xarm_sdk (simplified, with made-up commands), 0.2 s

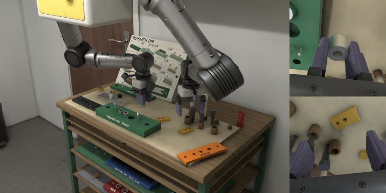R 293 -252 106, 1 0 -100, -84 54 -1, 82. L 259 -30 97, 1 0 -100, 100 -1 1, 29. Base. Camera -620 -875 635, 66 64 -39, 69 -73 -1
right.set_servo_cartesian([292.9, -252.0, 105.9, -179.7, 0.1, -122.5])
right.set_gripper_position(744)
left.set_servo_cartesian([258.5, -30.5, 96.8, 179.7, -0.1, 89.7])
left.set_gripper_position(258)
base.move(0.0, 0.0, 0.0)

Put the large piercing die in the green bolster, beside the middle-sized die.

right.set_servo_cartesian([292.7, -252.0, 105.9, -179.7, 0.1, -122.5])
left.set_servo_cartesian([196.9, -35.2, 102.7, 179.9, -0.1, 89.7])
left.set_gripper_position(183)
base.move(0.0, -0.1, 0.0)
